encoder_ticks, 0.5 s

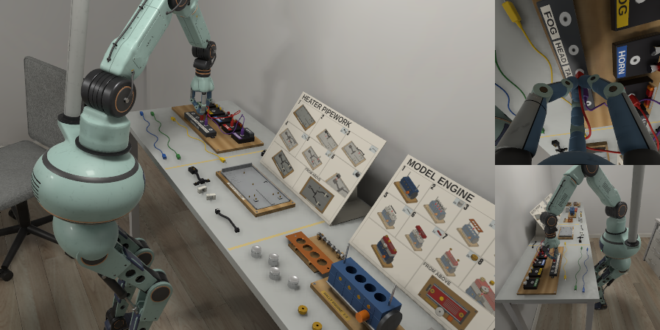R joints -33 32 100 -7 41 82, 410 277 80, 0 0 -100, 72 -70 0, 2, tips 0 -7 147, 9 5 147, -8 5 148. Torso joints 258. Base. Camera -364 -1293 807, 48 73 -48, 86 -50 9
1675,2409,3185,1966,2519,2984,2,0,-7,147,9,5,147,-8,5,148,258,0,0,2048

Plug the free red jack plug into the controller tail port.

1676,2428,3183,1963,2504,2987,9,0,11,137,-14,-8,133,14,-8,133,257,0,0,2048
